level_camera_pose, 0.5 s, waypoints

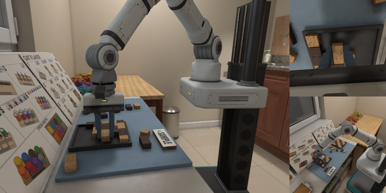R -116 239 524, 0 100 0, -98 0 -21, 26. Camera 278, 0 23 97, 100 -1 0
R471560381500600500402500479026

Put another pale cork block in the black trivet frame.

R471555381500600500402500480031
